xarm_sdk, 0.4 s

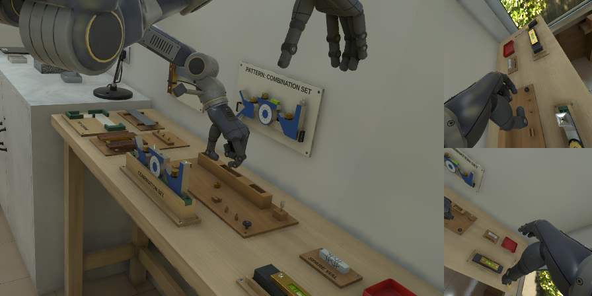R 411 -321 442, 0 0 -100, 100 0 0, 96, tips 15 -12 123, 21 106 124, 4 106 125, -13 107 122, -28 104 102. L 490 -26 136, -1 0 -100, -28 96 1, 18, tips 17 -23 106, 17 -70 108, 6 -44 74, -10 -40 66, -21 -39 59. Base. Camera -96 -798 534, 56 75 -34, 82 -56 12
right.set_servo_cartesian([410.7, -321.3, 442.1, -179.8, 0.0, 90.0])
right.set_gripper_position(850)
right.move_thumb(15.0, -12.1, 123.1)
right.move_index(21.1, 105.7, 124.2)
right.move_middle(4.0, 106.3, 125.3)
right.move_ring(-12.5, 106.7, 121.6)
right.move_little(-28.1, 104.4, 102.2)
left.set_servo_cartesian([490.1, -26.5, 136.2, 179.6, -0.4, -164.0])
left.set_gripper_position(162)
left.move_thumb(16.8, -23.3, 106.5)
left.move_index(17.2, -69.6, 107.9)
left.move_middle(6.2, -43.7, 74.4)
left.move_ring(-9.9, -40.3, 66.0)
left.move_little(-21.0, -39.1, 59.5)
base.move(0.0, 0.0, 0.0)

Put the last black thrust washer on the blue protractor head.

right.set_servo_cartesian([410.7, -321.2, 441.6, -179.8, 0.1, 90.0])
left.set_servo_cartesian([502.4, -58.0, 128.8, 179.8, -0.2, -139.4])
left.set_gripper_position(152)
left.move_thumb(16.8, -24.5, 106.3)
left.move_index(17.2, -70.1, 107.7)
left.move_middle(6.2, -43.2, 74.4)
left.move_ring(-10.4, -40.3, 66.3)
left.move_little(-21.1, -39.1, 60.2)
